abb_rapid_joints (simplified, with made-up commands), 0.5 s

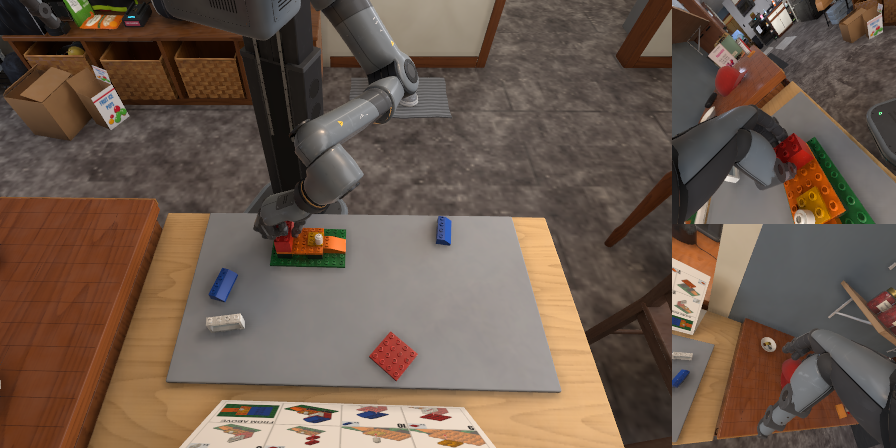R joints 97 40 -50 89 -112 102 -117, 522 40 476, 0 0 -100, 100 0 0, 96, tips 17 -13 122, 29 106 123, 6 107 125, -18 107 121. L joints -13 36 11 120 73 -85 -57, 410 322 75, 3 -3 -100, -40 92 -4, 25, tips 16 -27 123, 26 -69 124, 6 -69 123, -14 -43 57. Torso joints 753. Base. Camera 768 633 743, -51 -27 -81, -45 89 -2
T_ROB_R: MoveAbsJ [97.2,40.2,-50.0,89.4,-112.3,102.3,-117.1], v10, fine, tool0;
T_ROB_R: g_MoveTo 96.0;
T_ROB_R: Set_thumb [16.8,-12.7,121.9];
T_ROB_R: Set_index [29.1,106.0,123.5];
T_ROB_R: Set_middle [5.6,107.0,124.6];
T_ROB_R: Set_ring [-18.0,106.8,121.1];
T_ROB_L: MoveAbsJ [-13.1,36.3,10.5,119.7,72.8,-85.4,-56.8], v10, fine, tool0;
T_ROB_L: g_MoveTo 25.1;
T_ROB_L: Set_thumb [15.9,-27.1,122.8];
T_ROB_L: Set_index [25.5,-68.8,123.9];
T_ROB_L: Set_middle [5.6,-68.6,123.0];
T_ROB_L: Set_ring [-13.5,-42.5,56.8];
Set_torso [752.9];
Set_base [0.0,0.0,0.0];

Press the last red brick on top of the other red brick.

T_ROB_R: MoveAbsJ [97.3,40.2,-50.0,89.3,-112.3,102.4,-117.2], v10, fine, tool0;
T_ROB_L: MoveAbsJ [-13.0,36.7,10.8,120.2,73.5,-86.5,-55.6], v10, fine, tool0;
T_ROB_L: g_MoveTo 10.1;
T_ROB_L: Set_thumb [20.8,-59.8,109.9];
T_ROB_L: Set_index [24.6,-52.6,119.3];
T_ROB_L: Set_middle [5.6,-52.9,117.8];
T_ROB_L: Set_ring [-13.3,-41.7,57.4];
